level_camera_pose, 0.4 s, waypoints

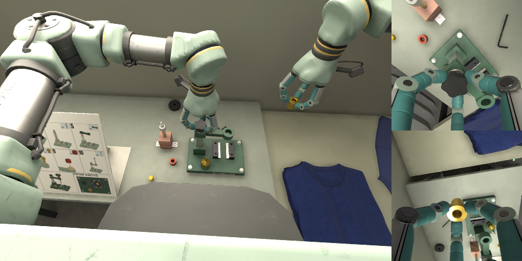R 289 396 373, 0 100 0, -68 0 -73, 24, tips 0 -20 146, 18 10 146, -17 9 146. L 14 459 328, 0 100 1, 29 -1 96, 29, tips 0 22 146, 19 -12 146, -21 -10 146. Base. Head 3 56. Camera 650, 0 83 55, 100 0 0
R572599343500600500432500427024t500500500i500500500m500500500 L504615332500600501529499596029t500500500i500500500m500500500 B500500500 E500500

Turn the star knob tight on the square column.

R572599343500600500432500427009t500512494i487492494m515491492 L503614332500600501597500522014t500476487i472519480m531513480
